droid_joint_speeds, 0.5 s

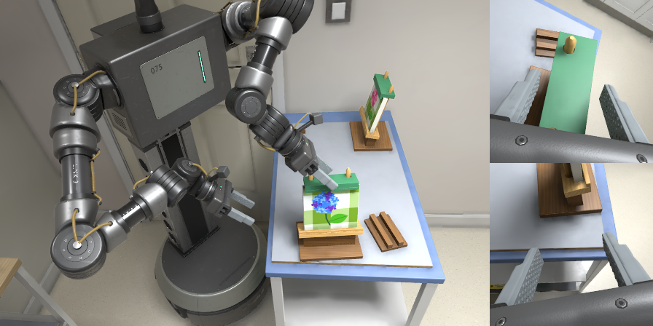R joints 61 36 -93 137 -34 -69 -89, 434 -67 133, 63 46 -62, 70 -68 21, 66. L joints 119 -13 -130 101 -74 -7 69, 581 88 243, 58 37 -72, 70 -69 21, 66. Torso joints 749. Camera 954 -467 894, -59 46 -66, 69 71 -11

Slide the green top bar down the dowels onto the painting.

[0.00, 0.00, 0.00, 0.00, 0.00, 0.00, -0.01, 0.40, 0.33, -0.01, 0.17, 0.16, -0.04, 0.27, 0.05, 0.40, 0.000]
